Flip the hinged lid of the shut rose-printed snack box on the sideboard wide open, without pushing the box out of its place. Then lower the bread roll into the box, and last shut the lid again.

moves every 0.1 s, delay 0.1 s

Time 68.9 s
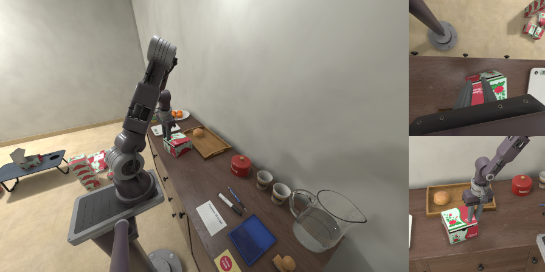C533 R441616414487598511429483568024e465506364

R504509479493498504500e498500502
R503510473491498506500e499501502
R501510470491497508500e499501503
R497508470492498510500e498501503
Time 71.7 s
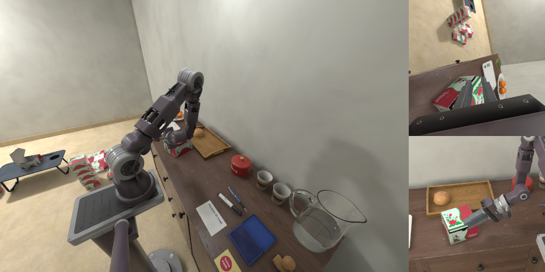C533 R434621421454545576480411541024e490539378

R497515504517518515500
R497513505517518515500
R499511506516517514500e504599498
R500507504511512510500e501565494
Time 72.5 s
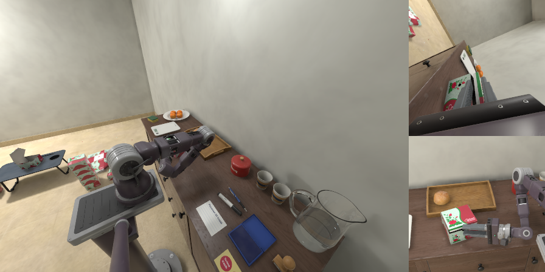C533 R433628424475509596513402513024e497587380

R506503510500502499500
R507503511500502499500
R506502507
R504501504
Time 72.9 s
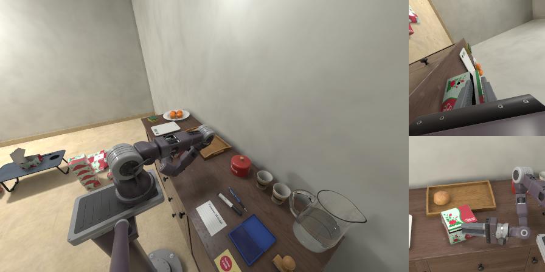C533 R435629427477510597513402513024e497586380

hold
hold
R500500500500500500488
hold
hold
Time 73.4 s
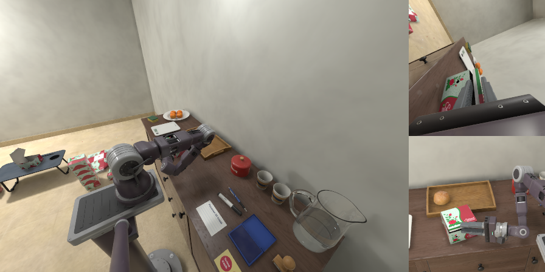C533 R436629428477510597513402513024e497585380

hold
hold
hold
R500500500500500500493
hold
R500500500500500500504
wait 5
R500496500496500504500
R501492500493500507500
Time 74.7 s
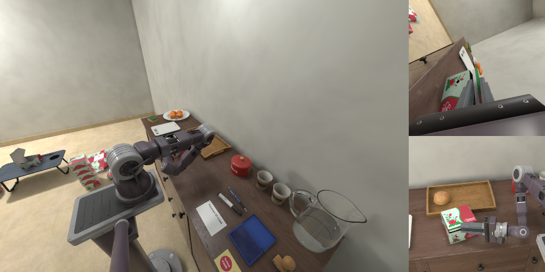C533 R436629428477511597514402514017e497584380

R501489501491500509500
R502488502492500509500
R502488503493500508500
R502489502494500507500
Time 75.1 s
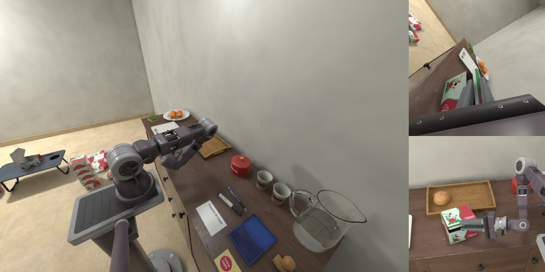C533 R437624428475519595525407525017e500573378

R501492501496500504500
hold
hold
hold
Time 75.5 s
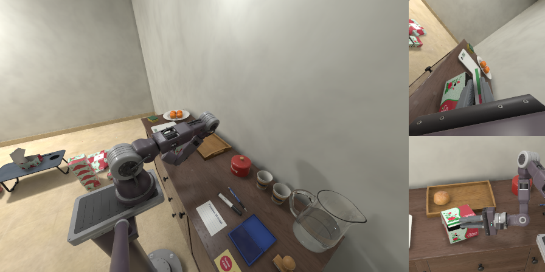C533 R437622429475522594529409529017e500569377

R498503499503500498500
R497506497505501496500
R495507496506501494500
R495507496505501494510
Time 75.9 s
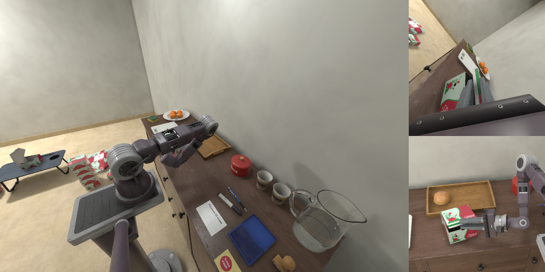C533 R436624428476518596525406524017e499576379

R496504497503501496507
R499502499
hold
R501500500501498500500
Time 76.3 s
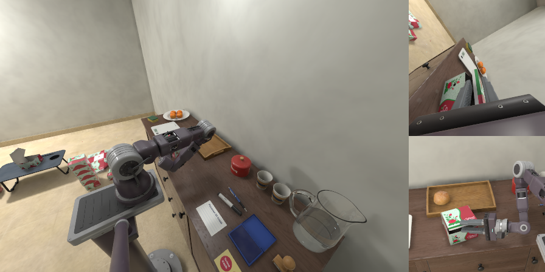C533 R435625427478516596522405521027e498580380

R506500496503490502500
R513501491505482504500
R516502489506477504500
R514502490505475504500
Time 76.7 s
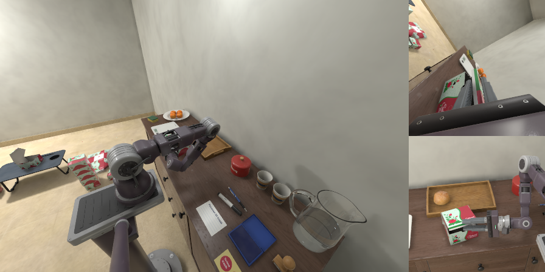C533 R439625424459509591522404519024e503572374

R512502492505475504500
R511502492505475505500
R510501493505475505500
R507501495504476504500
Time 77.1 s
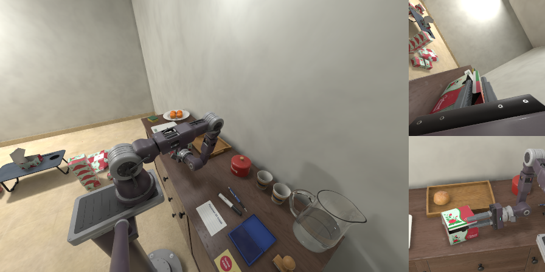C533 R443626421431499572521404519024e504567373

R504501497503484503500
hold
hold
hold
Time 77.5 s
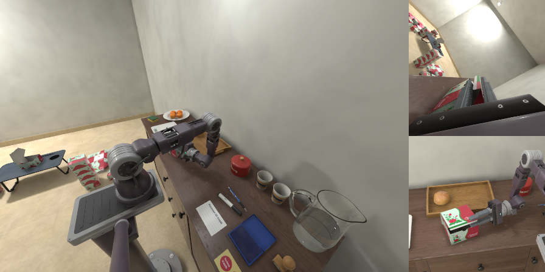C533 R444626420421496561520404520023e502568375

R501501501500499500500
R503501501500497499500
R504502502501496499500
R504502502501496499500
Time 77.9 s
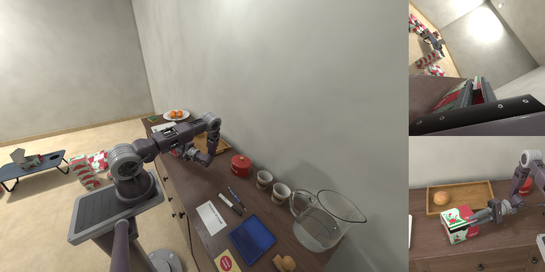C533 R445626420419496558519404520023e502567375

hold
hold
hold
R500501500500500500487
hold
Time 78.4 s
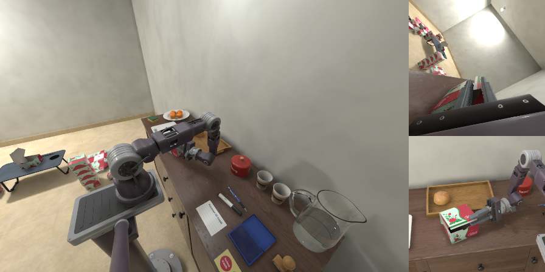C533 R446626421417497556518404520023e501568376

hold
R499501501500501501500
hold
R499500500
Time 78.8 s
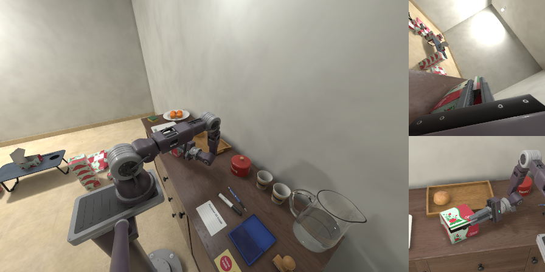C533 R446626421418497556517404520017e501568376

hold
hold
R500496501495500504500
R501491502491500507500
R501486501487500510500
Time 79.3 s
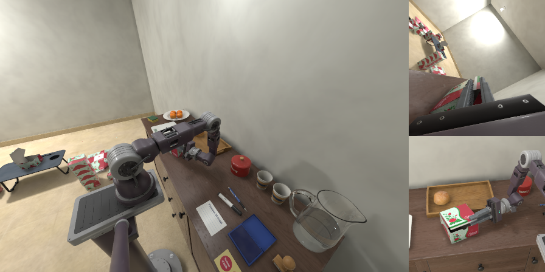C533 R446625421418497557520405523017e501566376

R501483500487500511500
R500481499486501512500
R500480499487502512500
R500481499487502512500
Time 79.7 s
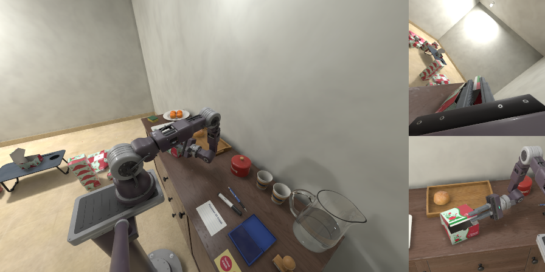C533 R446619421419495558533414539017e501560375

R501482500487501512500e497486500
R503483502488501511500
R504485504489501511500
R503490503492500507500
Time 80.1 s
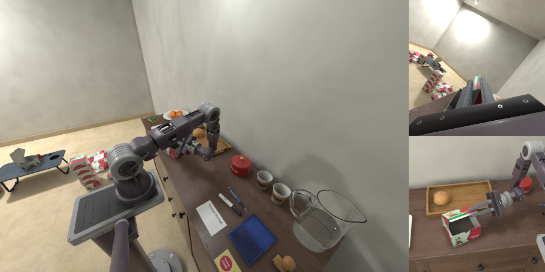C533 R447612421421493560545427552017e500555375

hold
hold
hold
R505493505494500505500
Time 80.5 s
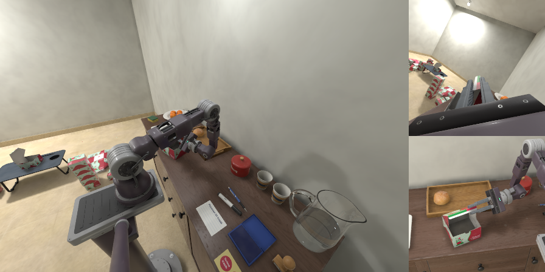C533 R448610422421493561548432555017e500554375

R509487510489500510500
R512484514485501513500
R513485515485501514500
R514487516485501514500
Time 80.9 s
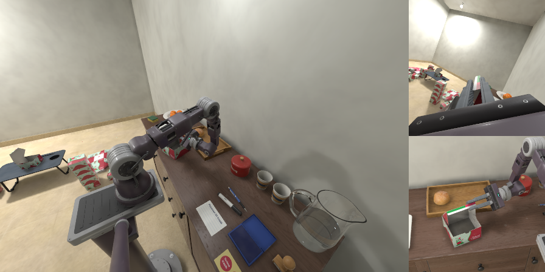C533 R451605426422492562556447564017e499550374

R515488517485501514500
R515490517485501513500
R516491518485501513500
R516493519485501513500
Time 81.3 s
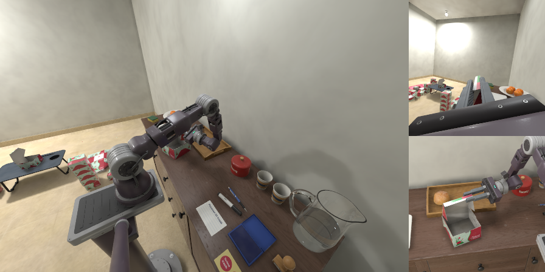C533 R457601432423491563563472572017e498548374

R516495519486501513500
R517496519485501514500
R517498519485501513500
R517500519485501513500
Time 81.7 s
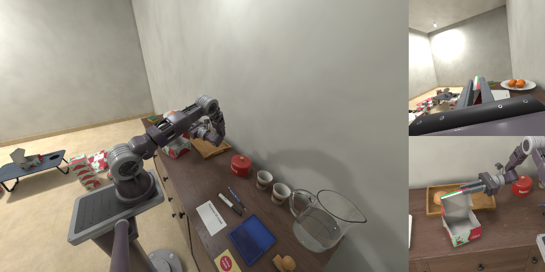C533 R463598439425490565566499575017e498550375

R517502519485501513500
R517504519485501513500e499511506
R516505519485501513500
R516507518485501513500
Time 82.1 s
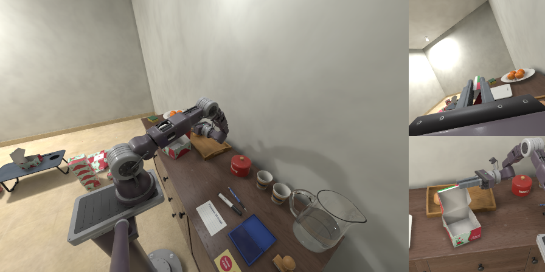C533 R470599447427490567564525573017e498554377

R516508518485501513500
R516510518485501513500
R515511517485501512500
R514513516485501513500
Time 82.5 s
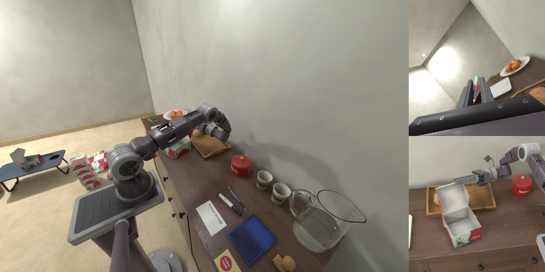C533 R476602453428491569557550565017e498561378

R514514516485501513500
R513515515485501512500
R513516515485501512500
R512518514485501513500
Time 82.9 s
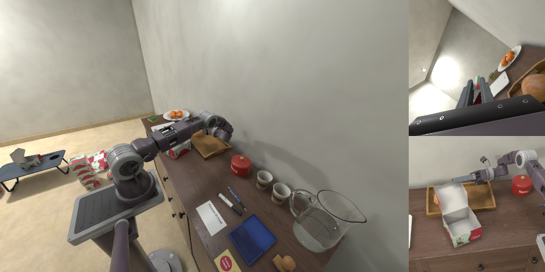C533 R481607459430493571546571553017e498571380

R511519513485501513500
R509520511486501512500
R509519510486501512510
R506513506491501508500
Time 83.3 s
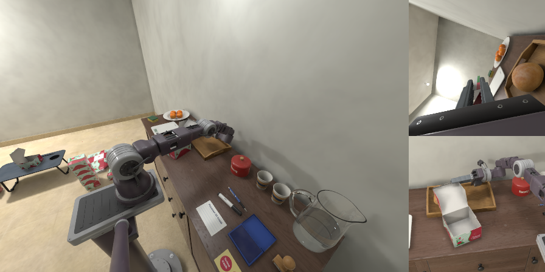C533 R485615464431495572532587537017e497583381

R503506503
R501501501499501500500
hold
R500500500
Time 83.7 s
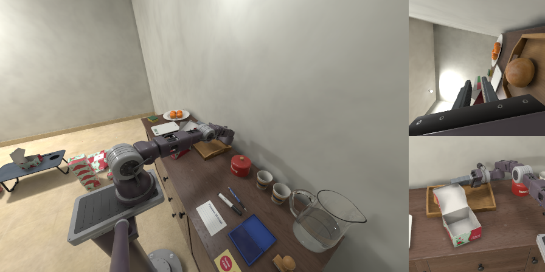C533 R486617465432496573528591532027e497585381

hold
hold
hold
R499501498500500501500
R498501497499499501484
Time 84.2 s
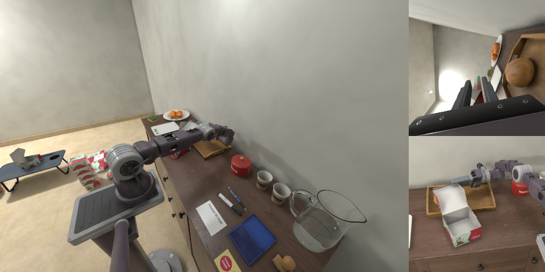C533 R486617465432496573528591531027e497584381

hold
hold
hold
hold
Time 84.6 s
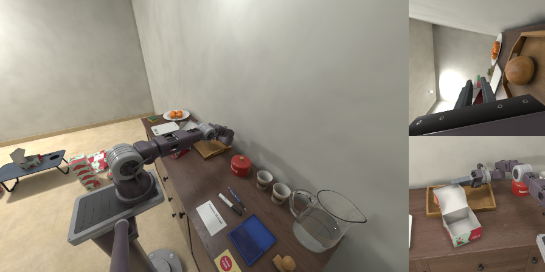C533 R486617464431496573527591531017e497584381

hold
R500499499501500500493
R498495497505500496500
R496489495509500492500
R493485492512500489500
R492483491513500489500
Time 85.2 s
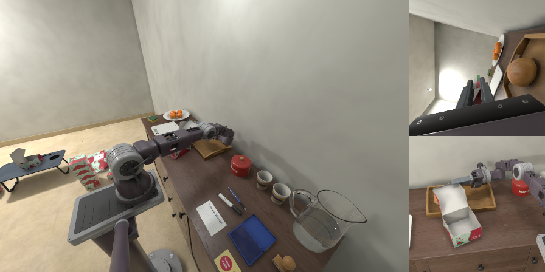C533 R485615463431495573533586538017e498578380

R491484489513500489500
R490484489513499489500
R489485488513499489500e499479500
R490487489512499490518
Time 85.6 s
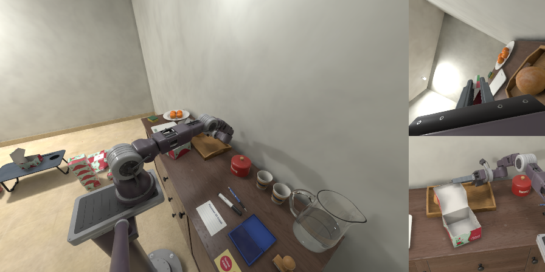C533 R481608459431493572546573551017e499568379

R493491492509499493500
hold
hold
hold
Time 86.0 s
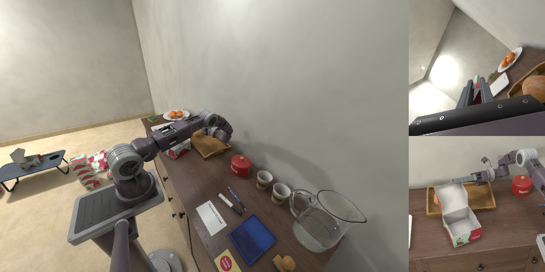C533 R479605457430492571551563558033e498566379

hold
hold
hold
R516502485
R531506472500500498540
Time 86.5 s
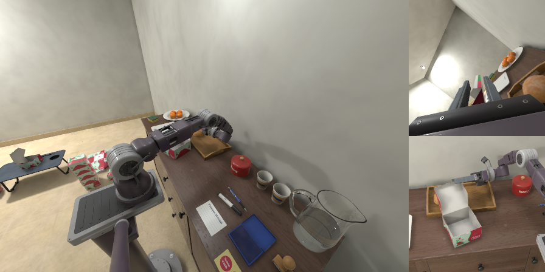C533 R480606455429492570551563559035e499566378

R535515476499501490540
R526525492499501481540
R521530503500501475540
R520531505500501473540
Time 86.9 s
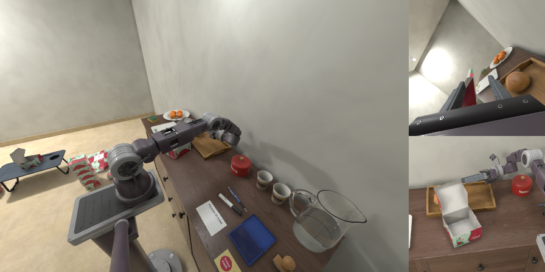C533 R492614450430507571563552558076e502568375

R519532507499502473534
R514532512499502473500
R504533522499502474500
R493532532499502474500
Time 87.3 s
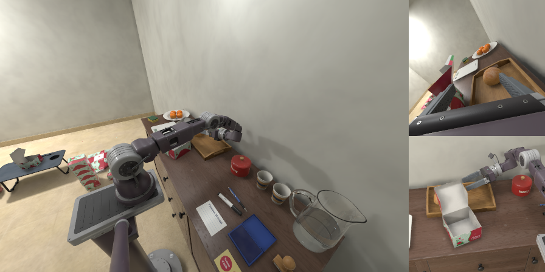C533 R497626454438531572579526556110e499567379

R485533540499502474500
R483531541499501474500e466494531
R487521528499501483500
R494508513
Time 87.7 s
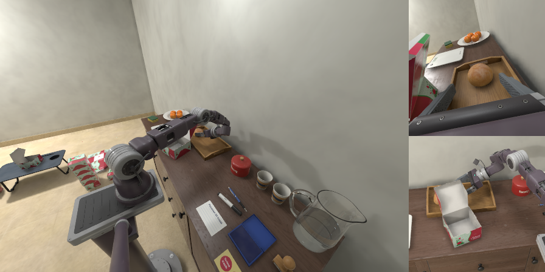C533 R491638468451549572583501555110e488566389

hold
hold
hold
R493508512
R486516524
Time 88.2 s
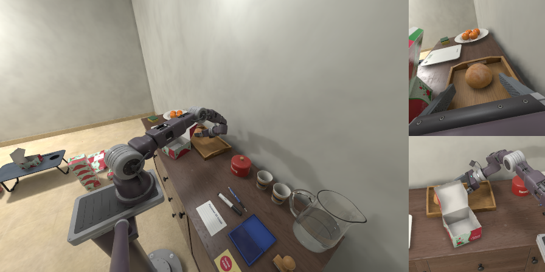C533 R491638469453550573584500554110e487567390

R482522531
R484520530
R487516525
R490511517
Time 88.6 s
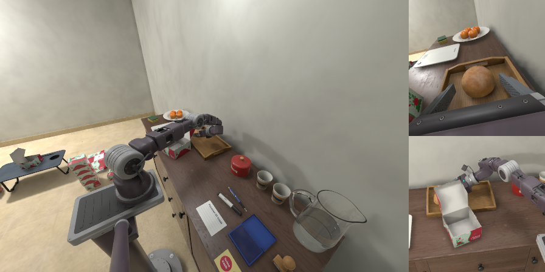C533 R485645480452550572584501555110e482581393

R495506509
hold
hold
R500500500501500499465
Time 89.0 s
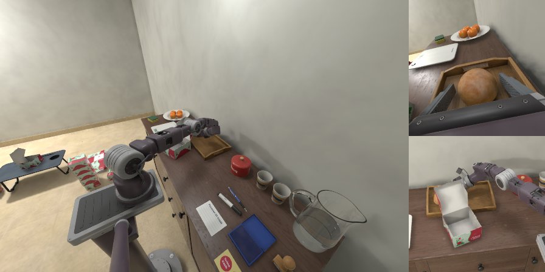C533 R483648484453550572584501555110e481585394

hold
R500500500500500500500
hold
hold
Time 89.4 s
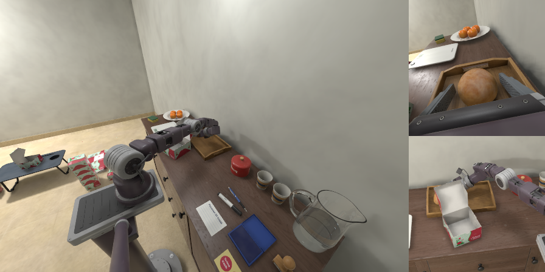C533 R483648484453550573584500554098e481584394

hold
hold
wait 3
R510483491499500499500
R521468481
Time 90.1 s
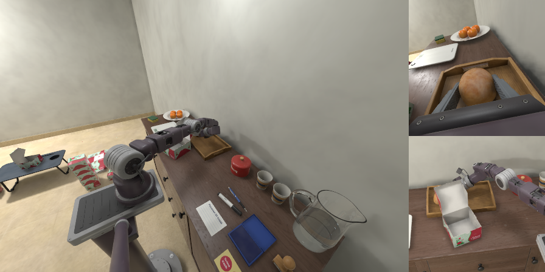C533 R483648484453550572584500555076e482582394

R534466471498499498500
R542477466496498497500
R547486463495497496500
R545490462495497496500
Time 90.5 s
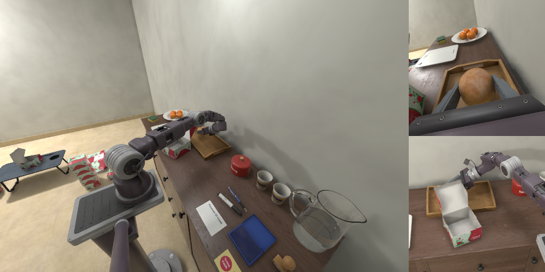C533 R496636472454554570583499556076e489570389

R534490456494497495500
R517488452493497495500e504459491
R493485451494497495500e489440497
R474485453494497495500e479436499
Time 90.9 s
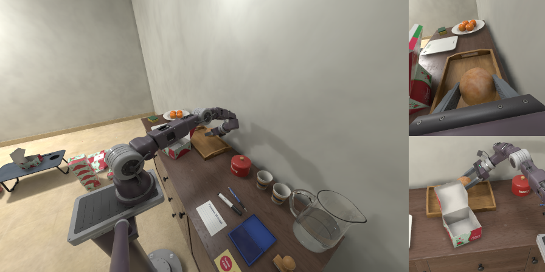C533 R507632455455562564581498559076e492557384

R461485455494497495500
R458486455493497496500
R458486455493496496500
R457486455493496496500
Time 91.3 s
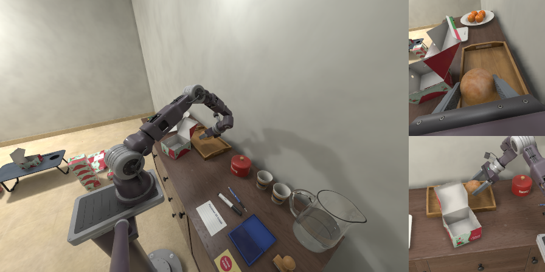C533 R494627438458570558580497560075e481534382

R457486456493496496500
R455487459493496496500
R452491473491495494500e458468496
R447495490490494493500e448475504
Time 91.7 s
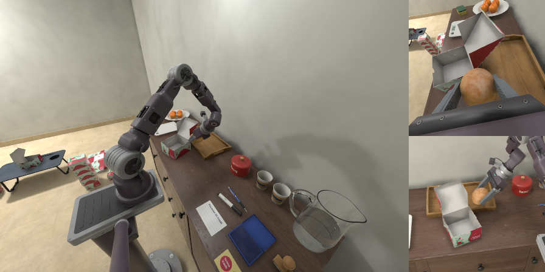C533 R477622422461577551577497564075e469518378

R445500509489494492500
R448504522489495492500
R450505529489495492500
R454505528490495492500e455504511
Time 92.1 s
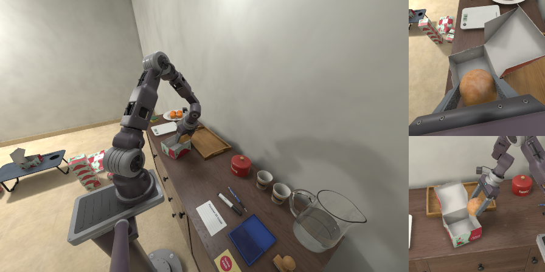C533 R457622426467587536572499569075e446515383

R469503519e474502505
R487501509498499498500e492500501
hold
hold
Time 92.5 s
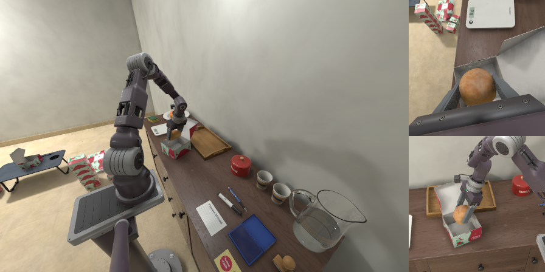C533 R446623433471592528569500572075e439516384

hold
hold
R498520502e510510508
R495539504e515522518
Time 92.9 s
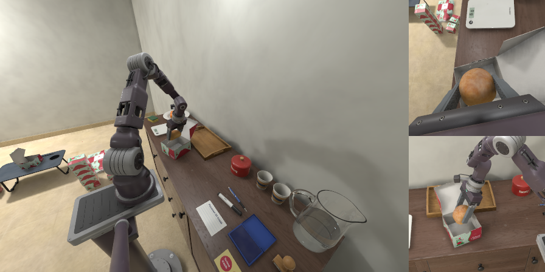C533 R447623433471591528569500572075e441516385

R495552505500501500500
R498549505
R500543504
R501532502500500500519
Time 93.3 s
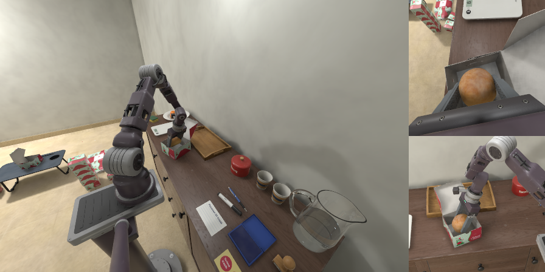C533 R445642435471591528570500572075e447529394

R501518501
hold
hold
hold
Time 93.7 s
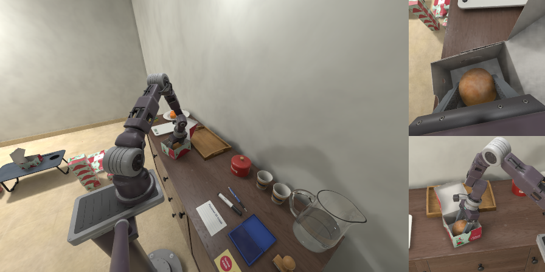C533 R445649435471591528570500572093e449533396

hold
hold
hold
hold
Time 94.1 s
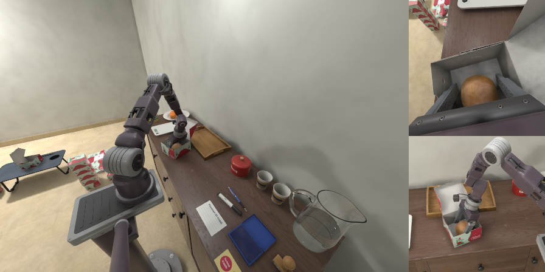C533 R445649435471591528570500572094e449533396

hold
R503473497
R507447494500500501460
R516434490501501505460
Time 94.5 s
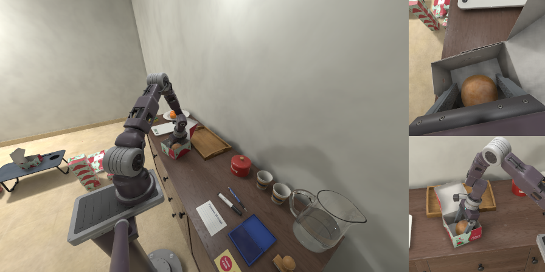C533 R446643435471591528570500572094e447525392

R527441486502503510460
R542456481504506518460
R552471478506507524470
R556480481507508528500
